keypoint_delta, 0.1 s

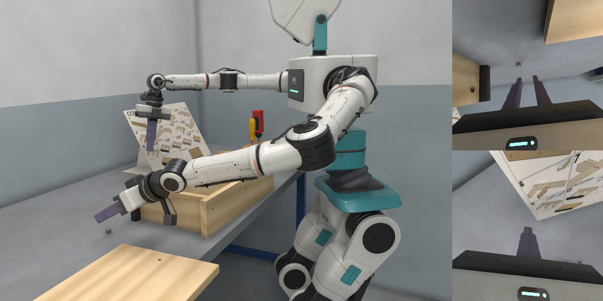R -308 294 1423, -15 98 -10, 84 17 51, 0. L -319 355 895, -78 49 39, -44 1 -90, 30. Base. Camera 420, -1 21 98, 100 3 0

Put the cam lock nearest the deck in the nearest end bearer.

R499501500 L499500500500501501500501501 B499500500
